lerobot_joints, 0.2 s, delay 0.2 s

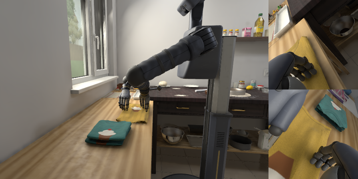R joints 56 42 -82 91 96 -49 -55, 475 -105 880, -1 2 -100, 0 100 2, 48, tips 15 15 124, 21 78 126, 4 78 125, -12 79 122, -28 81 109. L joints 63 17 -104 105 53 -41 9, 328 -106 878, 0 0 -100, -1 100 0, 49, tips 15 -15 124, 21 -78 126, 4 -79 126, -12 -79 122, -28 -81 109. Torso joints 800. Base. Camera 275 966 1206, 13 -98 -17, -99 -14 0
{"right_j1.pos": 56.3, "right_j2.pos": 41.9, "right_j3.pos": -82.3, "right_j4.pos": 90.5, "right_j5.pos": 96.3, "right_j6.pos": -49.3, "right_j7.pos": -55.2, "right_grip.pos": 50, "right_thumb_x.pos": 15.0, "right_thumb_y.pos": 15.3, "right_thumb_z.pos": 124.2, "right_index_x.pos": 21.1, "right_index_y.pos": 78.4, "right_index_z.pos": 125.6, "right_middle_x.pos": 3.9, "right_middle_y.pos": 78.2, "right_middle_z.pos": 125.1, "right_ring_x.pos": -12.2, "right_ring_y.pos": 79.0, "right_ring_z.pos": 121.6, "right_little_x.pos": -27.7, "right_little_y.pos": 80.8, "right_little_z.pos": 109.3, "left_j1.pos": 62.9, "left_j2.pos": 16.5, "left_j3.pos": -104.0, "left_j4.pos": 105.2, "left_j5.pos": 53.1, "left_j6.pos": -40.6, "left_j7.pos": 8.9, "left_grip.pos": 51, "left_thumb_x.pos": 15.1, "left_thumb_y.pos": -15.0, "left_thumb_z.pos": 124.5, "left_index_x.pos": 21.2, "left_index_y.pos": -78.2, "left_index_z.pos": 125.5, "left_middle_x.pos": 4.4, "left_middle_y.pos": -78.8, "left_middle_z.pos": 125.6, "left_ring_x.pos": -12.5, "left_ring_y.pos": -78.7, "left_ring_z.pos": 121.5, "left_little_x.pos": -27.9, "left_little_y.pos": -81.1, "left_little_z.pos": 109.1, "t1.pos": 800.4, "forward.pos": 0.0, "left.pos": 0.0, "turn_left.pos": 0.0}

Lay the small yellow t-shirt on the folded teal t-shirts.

{"right_j1.pos": 55.4, "right_j2.pos": 41.2, "right_j3.pos": -82.3, "right_j4.pos": 89.3, "right_j5.pos": 96.1, "right_j6.pos": -48.6, "right_j7.pos": -56.1, "right_grip.pos": 50, "right_thumb_x.pos": 15.0, "right_thumb_y.pos": 15.1, "right_thumb_z.pos": 124.0, "right_index_x.pos": 20.8, "right_index_y.pos": 78.5, "right_index_z.pos": 124.8, "right_middle_x.pos": 3.9, "right_middle_y.pos": 78.6, "right_middle_z.pos": 124.8, "right_ring_x.pos": -12.2, "right_ring_y.pos": 79.0, "right_ring_z.pos": 121.6, "right_little_x.pos": -27.6, "right_little_y.pos": 80.9, "right_little_z.pos": 109.2, "left_j1.pos": 62.2, "left_j2.pos": 16.3, "left_j3.pos": -104.5, "left_j4.pos": 104.0, "left_j5.pos": 52.9, "left_j6.pos": -39.6, "left_j7.pos": 8.0, "left_grip.pos": 50, "left_thumb_x.pos": 15.1, "left_thumb_y.pos": -14.9, "left_thumb_z.pos": 124.5, "left_index_x.pos": 21.2, "left_index_y.pos": -78.1, "left_index_z.pos": 125.5, "left_middle_x.pos": 4.5, "left_middle_y.pos": -78.8, "left_middle_z.pos": 125.7, "left_ring_x.pos": -12.5, "left_ring_y.pos": -78.9, "left_ring_z.pos": 121.6, "left_little_x.pos": -27.8, "left_little_y.pos": -81.3, "left_little_z.pos": 109.1, "t1.pos": 800.4, "forward.pos": 0.0, "left.pos": 0.0, "turn_left.pos": 0.0}
